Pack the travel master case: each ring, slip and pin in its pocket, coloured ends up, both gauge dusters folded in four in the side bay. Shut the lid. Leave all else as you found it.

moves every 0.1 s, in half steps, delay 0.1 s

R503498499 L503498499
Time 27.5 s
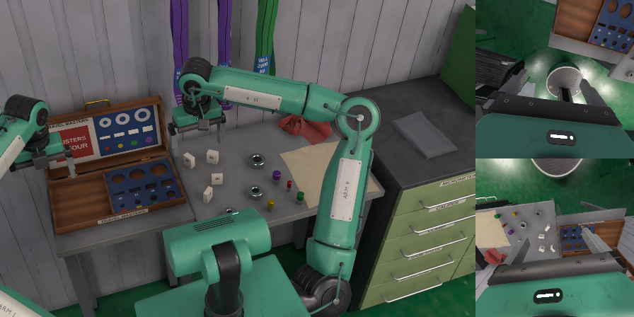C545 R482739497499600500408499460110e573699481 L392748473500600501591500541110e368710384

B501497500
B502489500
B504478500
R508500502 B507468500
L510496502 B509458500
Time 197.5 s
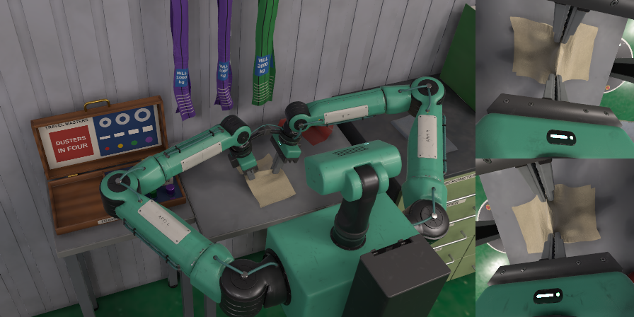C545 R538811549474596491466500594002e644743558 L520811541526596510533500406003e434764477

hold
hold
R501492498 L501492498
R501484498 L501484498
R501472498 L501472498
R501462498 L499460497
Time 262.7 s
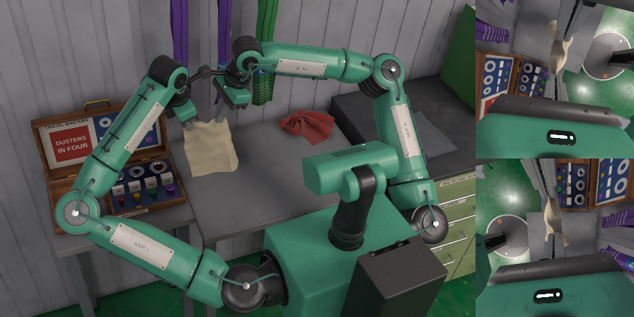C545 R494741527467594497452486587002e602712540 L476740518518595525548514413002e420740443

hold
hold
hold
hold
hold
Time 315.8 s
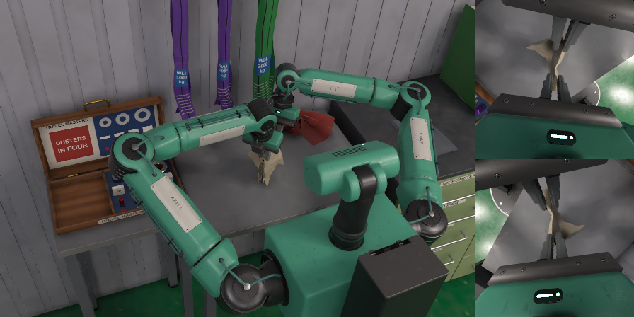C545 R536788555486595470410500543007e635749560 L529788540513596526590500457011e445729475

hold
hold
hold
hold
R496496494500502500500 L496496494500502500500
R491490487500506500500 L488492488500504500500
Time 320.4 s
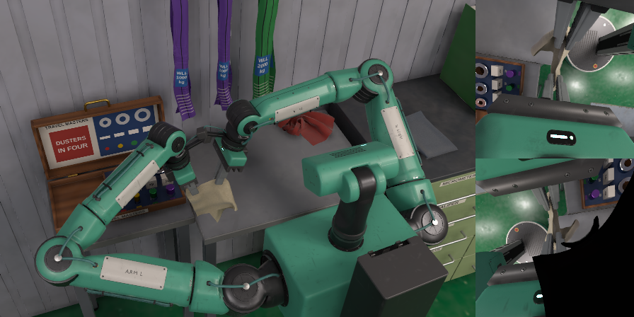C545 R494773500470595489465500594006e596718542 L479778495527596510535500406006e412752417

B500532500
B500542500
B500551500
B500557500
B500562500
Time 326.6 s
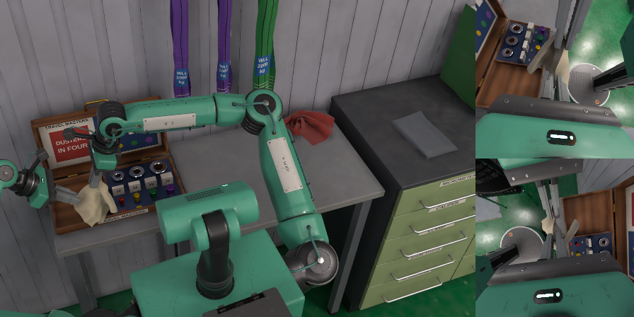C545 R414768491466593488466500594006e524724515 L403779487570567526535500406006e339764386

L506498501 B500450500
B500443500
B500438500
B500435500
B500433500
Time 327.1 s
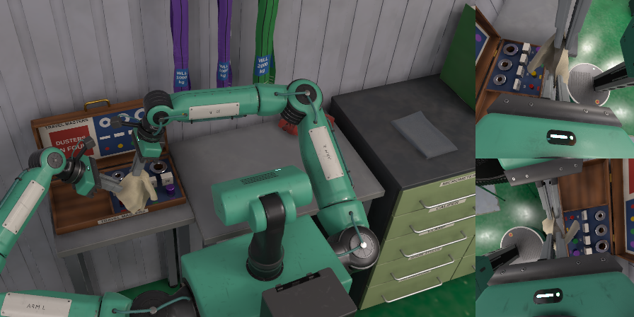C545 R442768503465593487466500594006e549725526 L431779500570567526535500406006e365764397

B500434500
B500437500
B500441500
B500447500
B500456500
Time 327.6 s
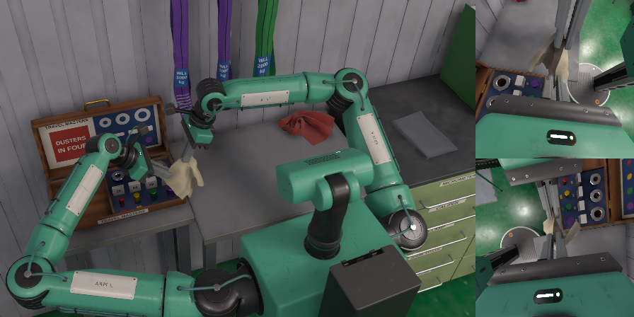C545 R473768517465593487466500594006e581725540 L462779513570567526535500406006e397764411

B500466500
B500476500
B500487500
hold
hold
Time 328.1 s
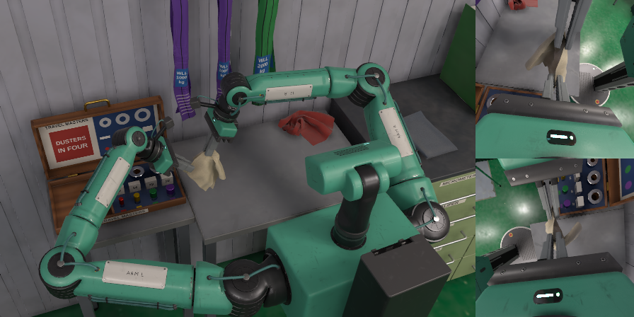C545 R486768523465593487466500594006e596725547 L476779519570567526535500406006e412764417

hold
hold
L506496501500500500500
hold
hold
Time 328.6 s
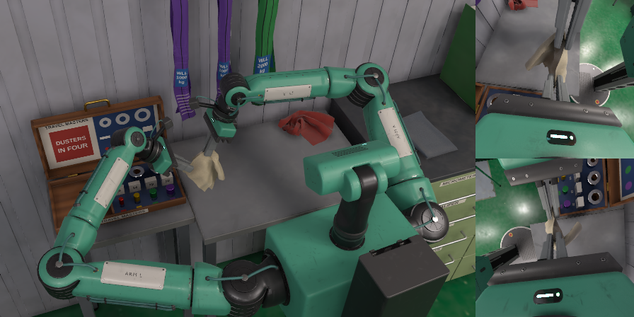C545 R486768523465593487466500594006e596725547 L475779519570567526535500406006e412764418

hold
hold
hold
hold
hold
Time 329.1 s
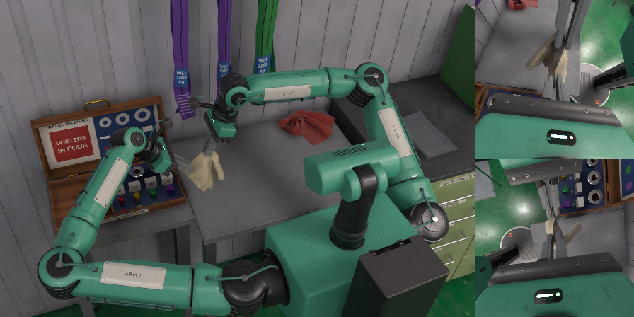C545 R486768522465593487466500594006e596725547 L475779519570567526535500406006e412764418

hold
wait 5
R513496501500502500500 L513494501499502502500
R524492505500504500500 L524488505499504506500
R546486510500506500500 L542478513498506510500
R564480514500508500500 L558472518496510514500
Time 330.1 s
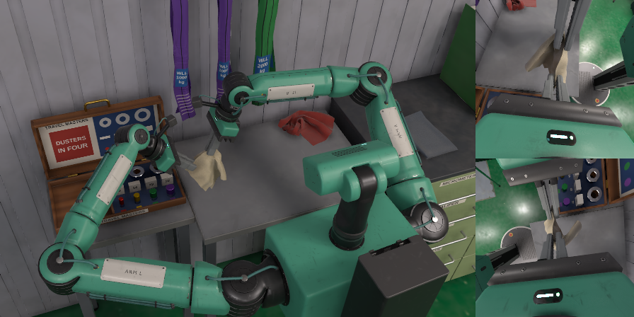C545 R489767523465593488468500595006e598724547 L478778520568569524533500405006e412763420

R577476516500512500500 L570466519497512516500
R580476517499512497500 L576464522496512518500e522454581
R583476516499512497500 L576462522496514518500e531444585
R583476516501512498500 L576462522496514518490
R583476516501514498500 L578464523496514518500
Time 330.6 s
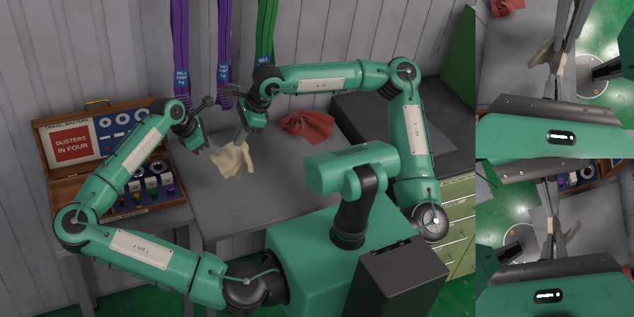C545 R509761528464593492478500598006e617721550 L496769526559579513521501402002e417752440

R583476516500514500500e578490494 L580464522499514517500
R584478514500516500500 L581468520500516515500
R585482511499518497500 L582472518500518515500e559454578
R586486509499520497500 L583476516500520513500e563456573
R585486506499520497500 L583474516501520512500e568460571
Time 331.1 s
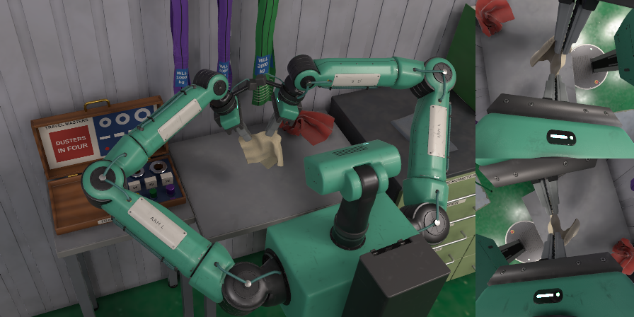C545 R531756533464593497493500600003e640719548 L518761532547588504506501400002e430739462

R585484506501520498500 L585474517501520512500e572464569
R585484506501520498500 L582474518502520514500e578464565
R585484506501522498500 L582474518502520514500e582466560
R583486507499520497500 L580474517501520512500e584470557
R576486507499518497500 L575476515501518512500e583474549
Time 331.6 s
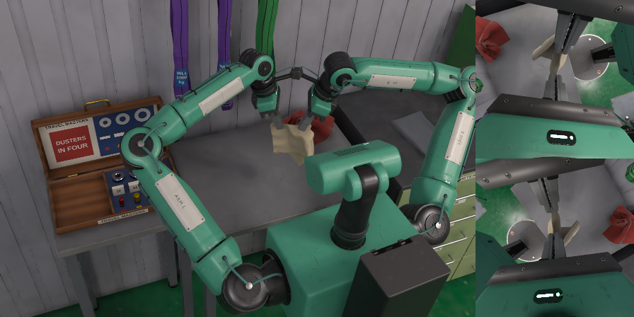C545 R555752535465594505513500599002e662720542 L540754537536593496487501401002e450728479

R568488505501518498500 L567480513502516510500e578478541
R550490501501514498500 L547484508501512507500e558484527
R529492500 L527490504500508504500
R510494498500502500500 L509494500
R501498498500502500500
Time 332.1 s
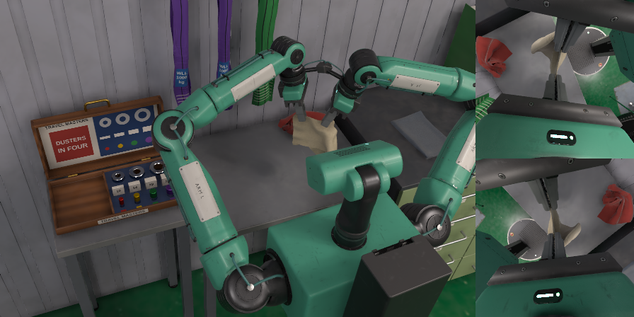C545 R569750537467594508524500597002e675724537 L554750541528596493476500403002e468722489

hold
hold
hold
L499498497
R497498497 L497498497
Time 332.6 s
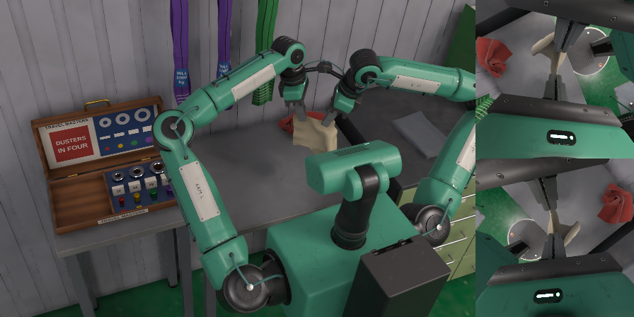C545 R569750537467594508525500597002e676724536 L554750541528596493476500403002e468722489

R495498496 L495498496
hold
hold
hold
hold
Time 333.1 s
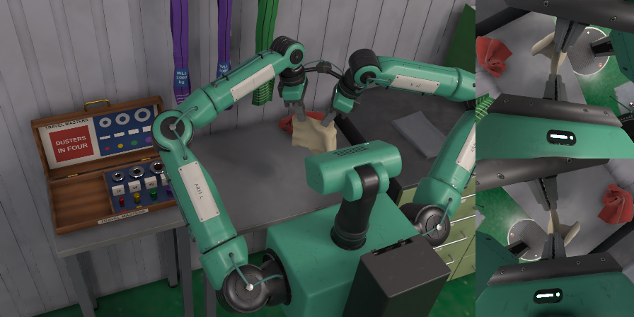C545 R569750537467594508525500597002e676724536 L554750540528596493476500403002e468722489

hold
R503492497500500500529
R511484496500500500535
R525472498
R539468501501498498504
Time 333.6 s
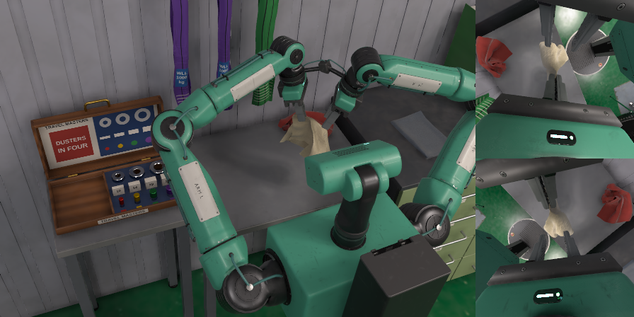C545 R570748537466594508525500597037e676724536 L554750541528596493476500403002e468722489

R548478511501492494500
R550492521500484491500
R546506528501480489500e521522498
R543514531501480489500e518522499
R541516530500478487500e514522502
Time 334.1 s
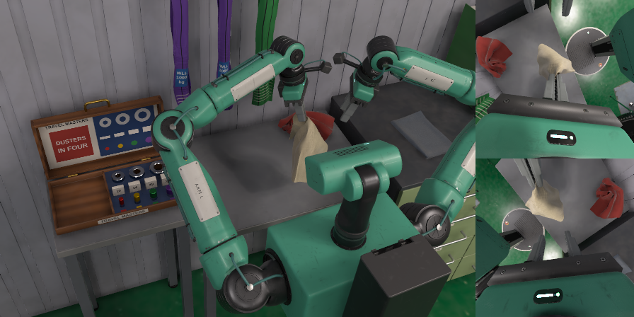C545 R583746542472596505513499599040e683729534 L554750541528596493476500403002e468722489

R541518530500478487500
R541518530501478487500
R543518531501478489500
R543516531501480489500
R541516530500480487500
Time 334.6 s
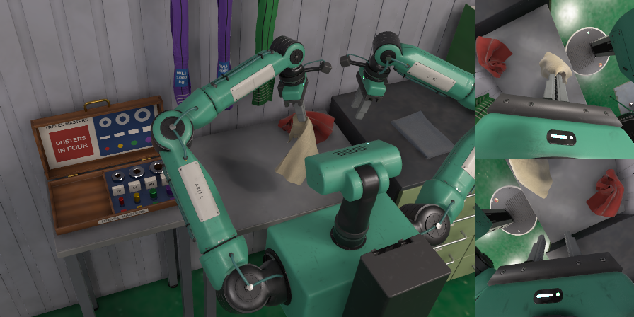C545 R595751552482598500492499600040e687735534 L554750541528596493476500403002e468722489

R538514528501480487500
R534514527501482489500
R525510518501488494500e505506498
R515504509500492496500
hold
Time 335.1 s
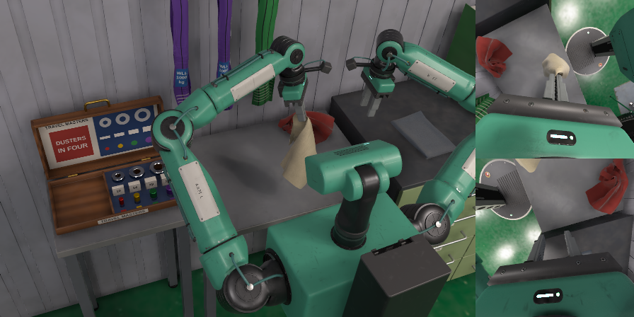C545 R604755559491600498477500597040e689739535 L554750541528596493476500403002e468722489

R501498498
hold
hold
hold
hold
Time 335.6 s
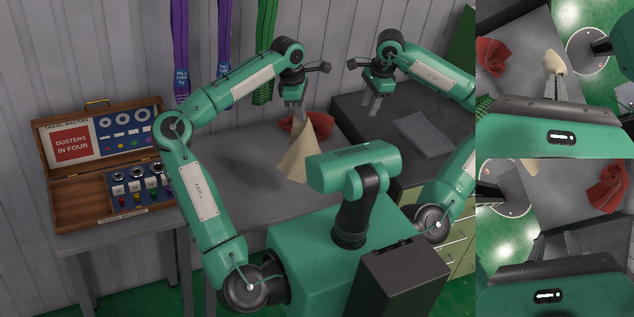C545 R605755559491600498476500597040e689739534 L554750541528596493476500403002e468722489

hold
hold
hold
hold
hold
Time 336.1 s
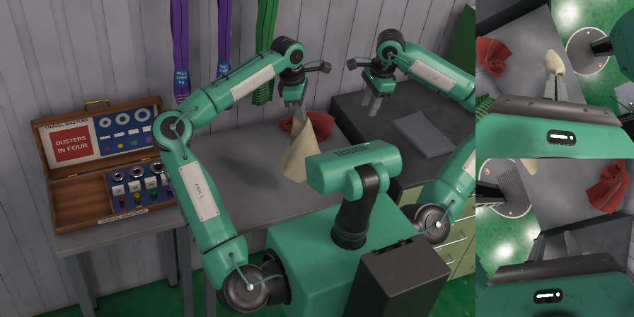C545 R605755559491600498476500597040e689739534 L554750541528596493476500403002e468722489

hold
hold
hold
hold
hold
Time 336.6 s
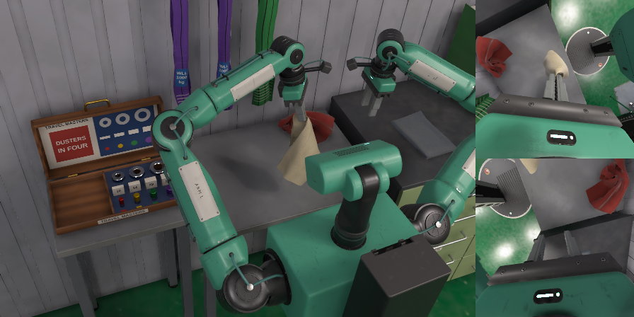C545 R605755559491600498476500597040e689739534 L554750541528596493476500403002e468722489

hold
hold
hold
hold
hold
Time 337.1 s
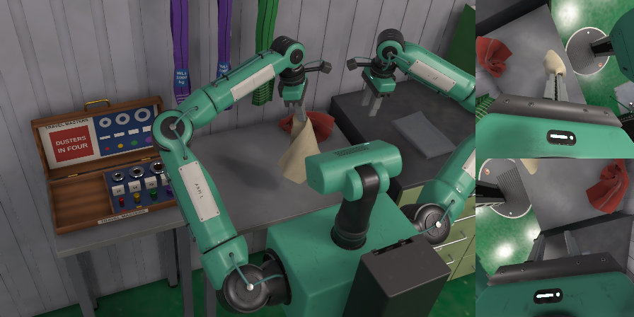C545 R605755559491600498476500597040e689739534 L554750541528596493476500403002e468722489

hold
hold
hold
hold
hold
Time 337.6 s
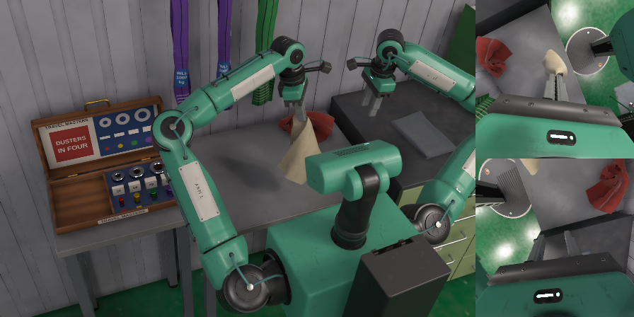C545 R605755559491600498476500597040e689739534 L554750541528596493476500403002e468722489

hold
hold
hold
hold
hold
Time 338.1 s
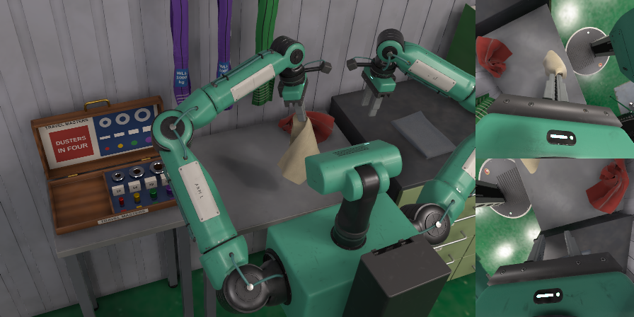C545 R605755559491600498476500597040e689739534 L554750541528596493476500403002e468722489

hold
hold
hold
hold
hold
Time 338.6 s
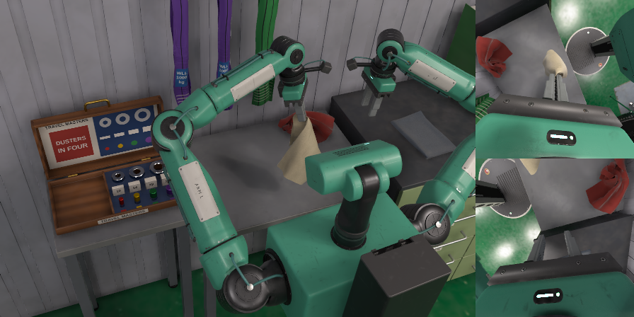C545 R605755559491600498476500597040e689739534 L554750541528596493476500403002e468722489

hold
hold
hold
hold
hold
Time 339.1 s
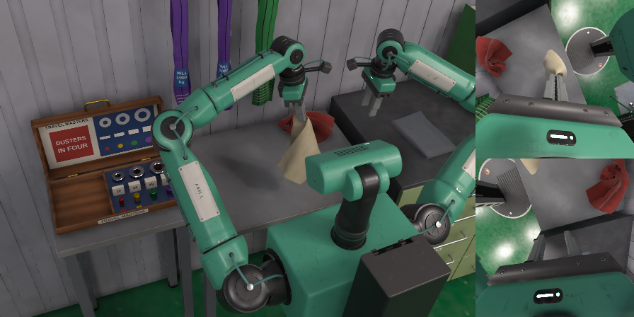C545 R605755559491600498476500597040e689739534 L554750541528596493476500403002e468722489

hold
hold
L506502496
L516508494501502503500
L534520489501502507500
L548530487503500508500
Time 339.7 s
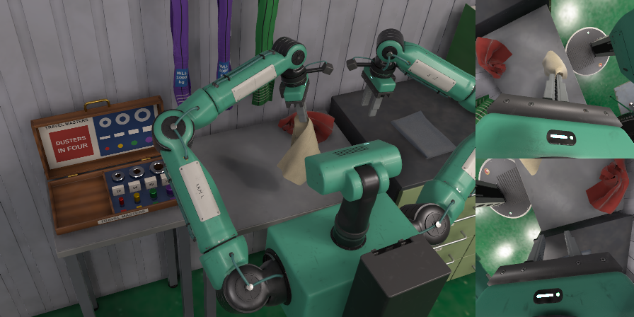C545 R605755559491600498476500597040e689739534 L555751540528596493475500403002e469722489

L543546489504500511500e533498515
L523558493504500511500e521504512
L490564498503502508500e494518508
L460562506502502505500e470528504
L443560509501502503500e461532499
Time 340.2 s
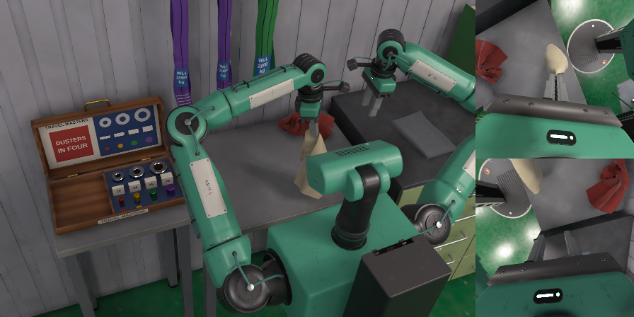C545 R605755559491600498476500597040e689739534 L563765539519598495475500403002e474723492

L441560508501502503500e460532497
L445556510501502503500
L446556508500502504500
L443558509502502505500
L440558510e464528492
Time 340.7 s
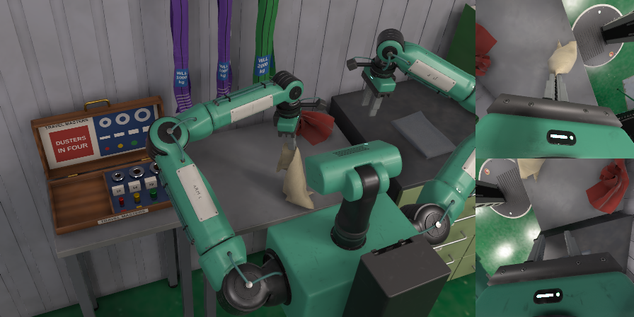C545 R605755559491600498476500597040e689739534 L548781542516599495473500404002e463731491

L438552511503502503500
L436548510502502505500
L432544513501502507500
L430540514501500507500
L428536513503500508500e471516482
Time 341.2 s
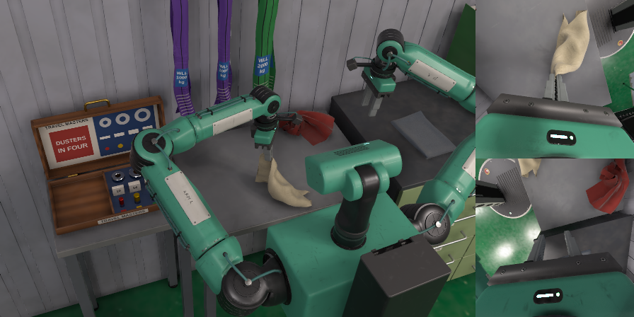C545 R605755559491600498476500597040e689739534 L531795546511599497472500404002e453738488

L425536514503500508500e471516482
L425534514503500508500e471518482
L425536514503500508500e474518484
L425536514503500508500e476518485
L427534515503500508500e478516485
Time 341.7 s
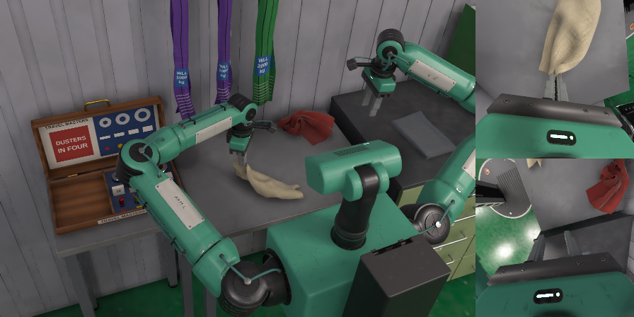C545 R605755559491600498476500597040e689739534 L511806550504600499472500404002e445743483

L424534516504500511500
L424532516505500513500
L429528516506500516500
L436522514505500518500
L451514510504502515500
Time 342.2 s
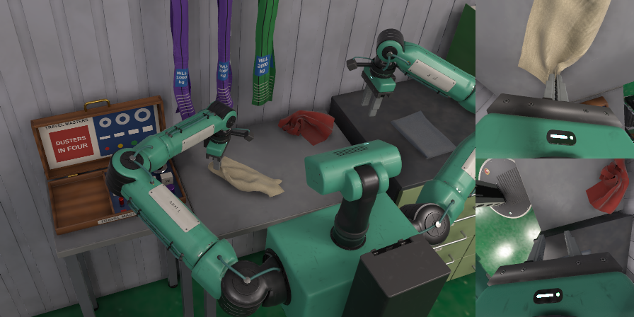C545 R605755559491600498476500597040e689739534 L491815554494600502472500404002e440747479

L469508505503502508500
L487502500503500503500
L496500498
hold
hold
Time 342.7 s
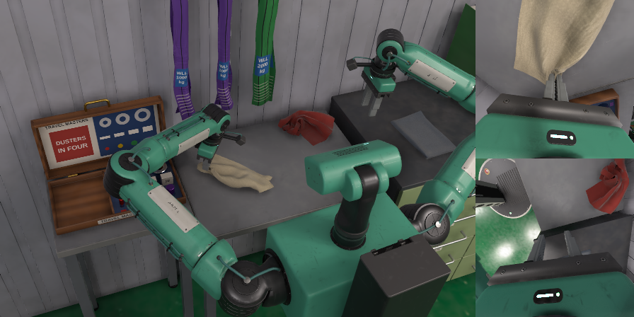C545 R605755559491600498476500597040e689739534 L484817556487599504472500404002e439747478

hold
R490504498
R478510496501498503500
R458522496499496506500
R442532497498496508500
R430542499497496507500
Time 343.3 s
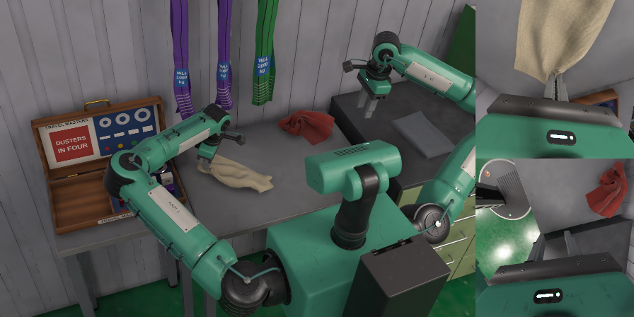C545 R600758559489599497475500597040e687739536 L484817556487599504472500404002e439747478

R424544498498496510500e463498527
R422544497498496510500
R423544495498494510500 L499498497
R422546497497494512500
R422544497497496512500
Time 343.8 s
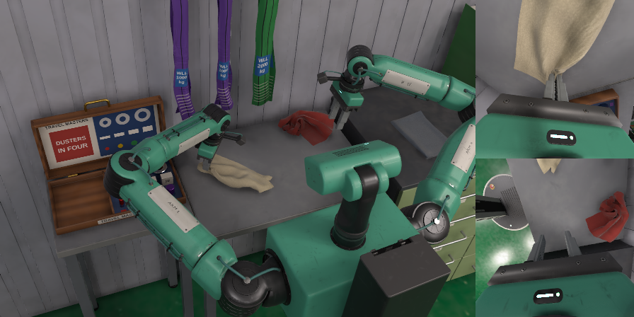C545 R580770559482598494471501596040e677740543 L484817556487599504472500404002e439747478

R421540499498496510500e451504530
R420538501499494511500e446504530
R420536501498494510500e442508530
R420536501498494510500e440512530
R420536502498494510500
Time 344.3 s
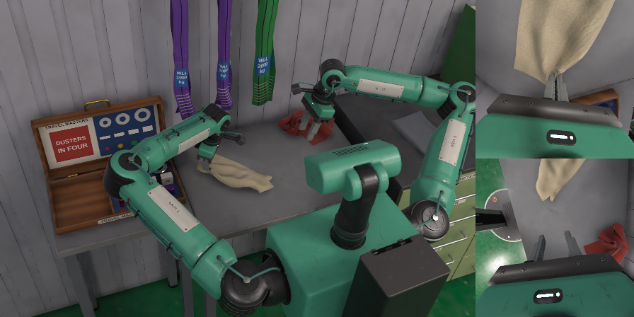C545 R558781559473596490466500594040e664741551 L484817556487599504472500404002e439747478

R420534502498494508500
R425530500498494508500
R432528499498496508500
R451520501499498506500
R471512500498498504500
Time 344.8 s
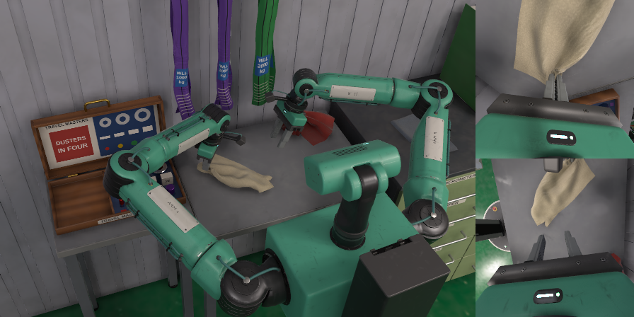C545 R537791560467593486461500592040e648746558 L483818556487599504472500404002e439747478

R489504499
hold
R501498498
hold
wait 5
L501504498e505498504
